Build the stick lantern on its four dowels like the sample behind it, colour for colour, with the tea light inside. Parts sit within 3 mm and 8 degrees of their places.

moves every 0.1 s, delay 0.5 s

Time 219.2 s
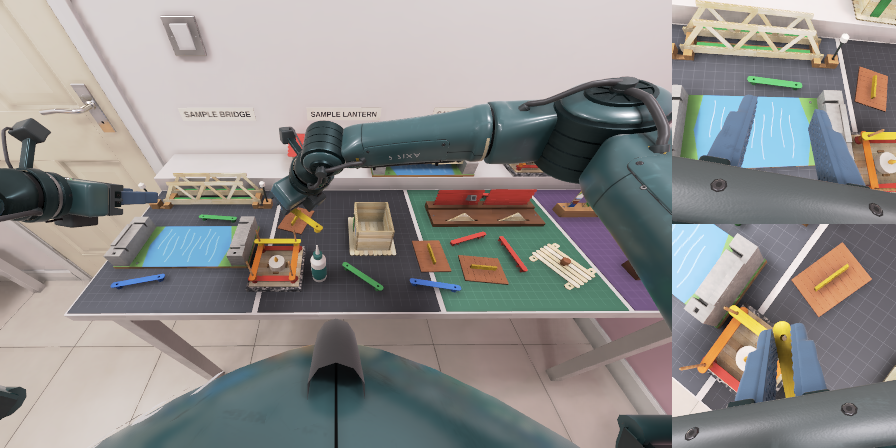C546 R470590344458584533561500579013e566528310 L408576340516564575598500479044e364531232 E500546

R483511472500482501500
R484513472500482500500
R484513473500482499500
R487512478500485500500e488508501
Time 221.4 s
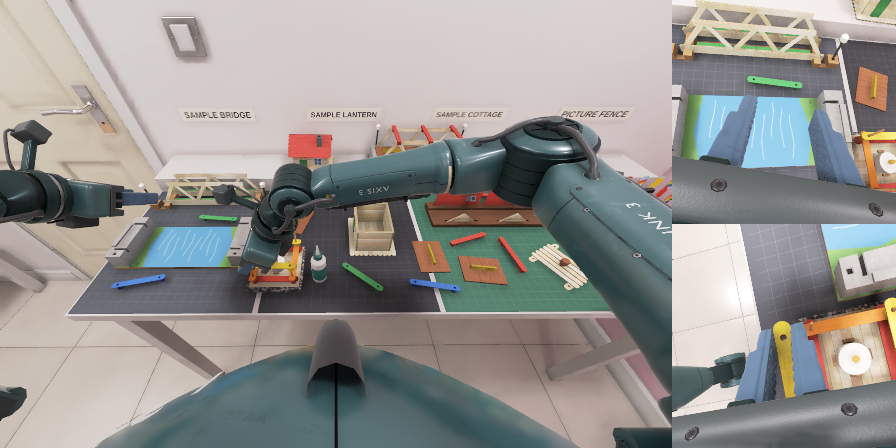C546 R453599317446584500500500600013e556539311 L408576340516564575598500479044e364531232 E500546

R500505500
R500503500
hold
hold
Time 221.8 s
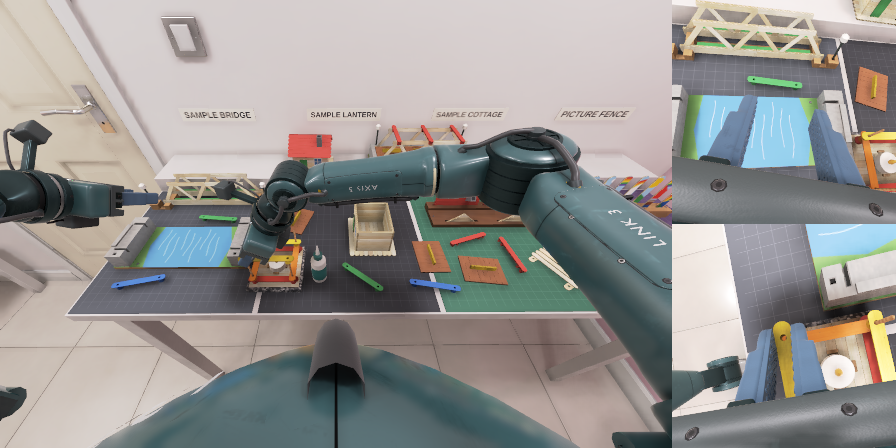C546 R452602321446584499499500600013e555542311 L408576340516564575598500479044e364531232 E500546

R500510500
R500519500
R500525500
R500524500
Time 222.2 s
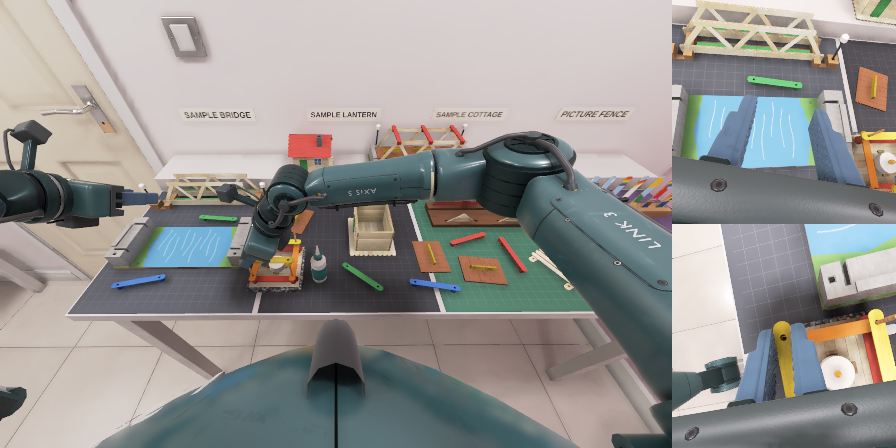C546 R452603322446584499499500600013e555542311 L408576340516564575598500479044e364531232 E500546

R500518500
R500511500
hold
R500501500500500500510
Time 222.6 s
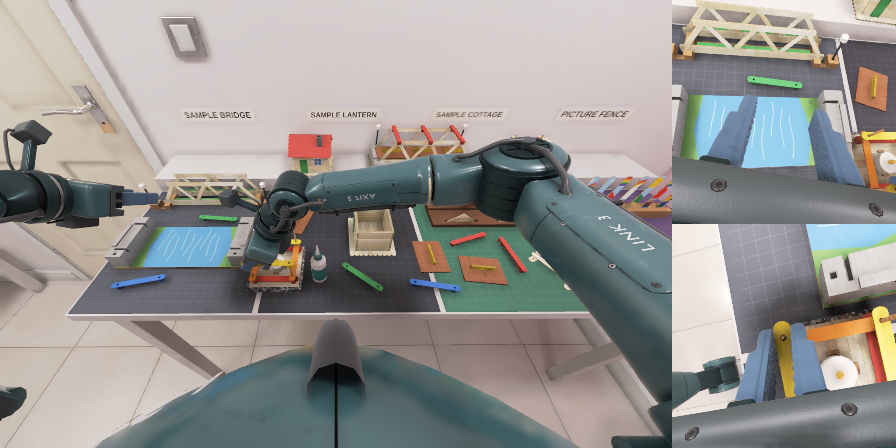C546 R452609322446584499499500600013e554546311 L408576340516564575598500479044e364531232 E500546

R500501500500500500507
hold
hold
hold
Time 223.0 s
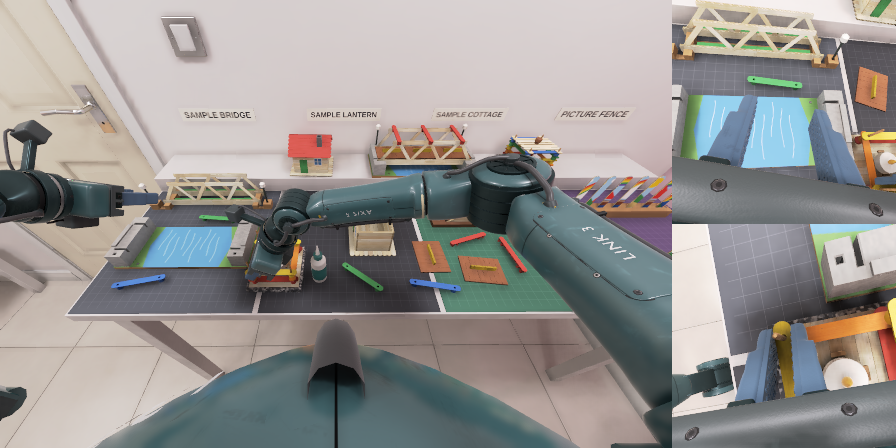C546 R451615322446584499499500600013e553549310 L408576340516564575598500479044e364531232 E500546

hold
R503488500 L501506506499493500500
R507475501500500500524 L502511511498486500500
R513464502500501500500 L503513515498482500500
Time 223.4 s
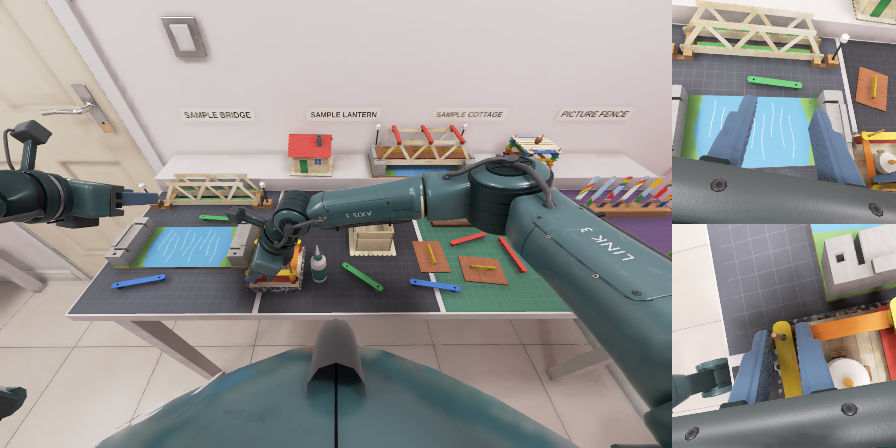C546 R451615321446584499499500600020e553549310 L408576340516564575598500479044e364531232 E500546

R520460502499504500500 L502512515498482500500
R532461503500509502500 L503512515498482500500
R543467505500513503500e549475494 L503513514498482500500
R549472507500515504500e553477489 L503513514499481499500
R551473508500516504500 L503514514499481499500e514524535
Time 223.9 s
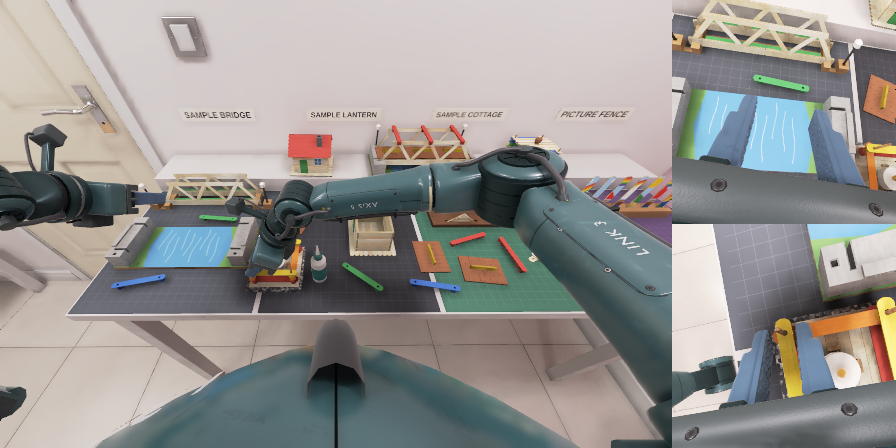C546 R454607322446584500499500600030e557544311 L409580344504566575600500495044e364538240 E500546

R552475507500517504500 L503514513498482499500e516521534
R553478508501517503500 L503513513498482499500
R554482508501516503500 L503513512498482499500
R555485508501516503500 L504513513498482499500
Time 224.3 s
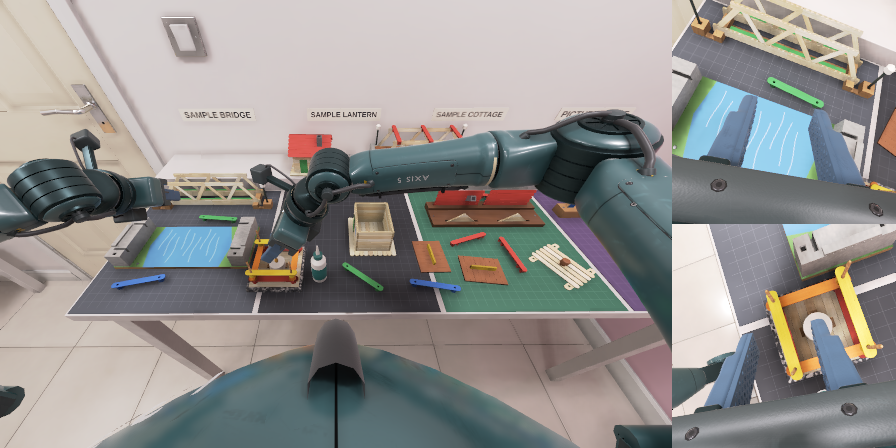C546 R471592324443582509516500599044e576533309 L410585350485568572598500521044e368551254 E500546

R556489508502517503500 L504514513498482499500
R556493508502517503500e541501462 L504514512498482499500
R557496508502516503500e539503459 L504513512499482499500e522507526
R558498507502516502500e536506456 L505514512499482499500e522501526
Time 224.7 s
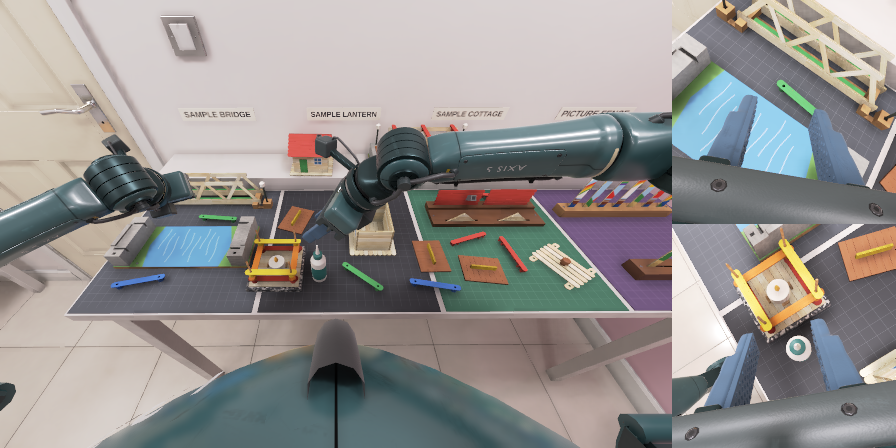C546 R493582327443579524540500592044e598528298 L411591356467570564589499546044e375559268 E500546

R557500507502516502500e531509455 L505513512499483498500e522498525
R558501508502516502500e527509454 L505513512498483498500e523497525
R558501508502516502500e523509453 L505514512498482498500e525497524
R558500507502516502500 L506513512499482498500e526496523
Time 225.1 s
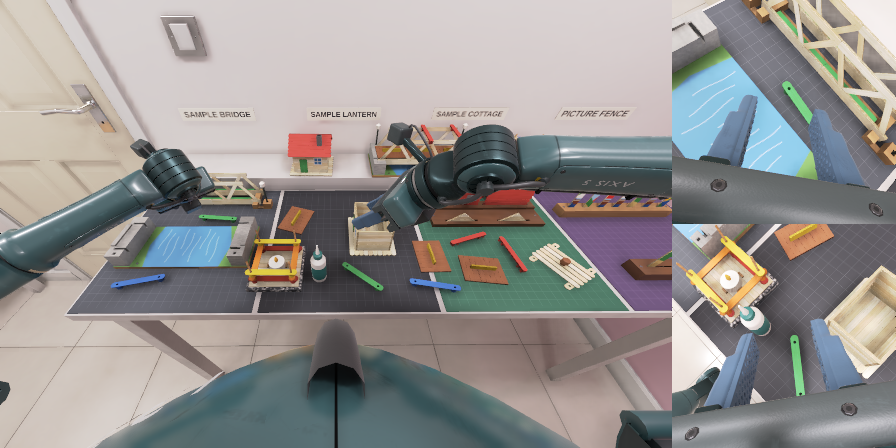C546 R517578331447575540561500579044e616529282 L413597361453572551573500568044e385565280 E500546

R559500507503516502500 L506513512499482498500e526494521
R558500507503516501500 L506513511499483498500e527493521
R559500507503516501500 L507514512499483498500e529493519
R559499507503516501500 L507514512500483498500e532493519
